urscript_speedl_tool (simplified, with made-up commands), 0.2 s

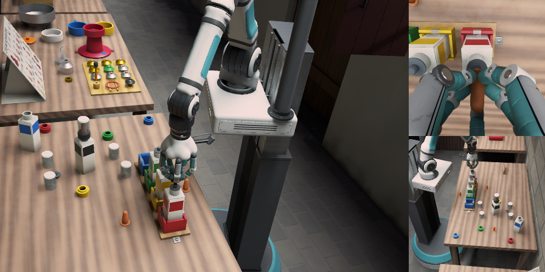R 12 869 1046, 0 100 0, -55 0 -83, 16, tips 0 -15 147, 15 -4 146, 10 13 146, -10 14 147, -14 -5 146. Base. Camera 1093, 6 56 82, 99 -11 0

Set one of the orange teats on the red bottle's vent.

speedl(in_tool([-0.004, -0.004, 0.055, 0.00, 0.00, 0.00]), a=5)
rq_move(253)
set_thumb([0.000, 0.000, 0.000])
set_index([0.000, 0.000, 0.000])
set_middle([0.000, 0.000, 0.000])
set_ring([0.000, 0.000, 0.000])
set_little([0.000, 0.000, 0.000])
set_base([0.000, 0.000, 0.00])
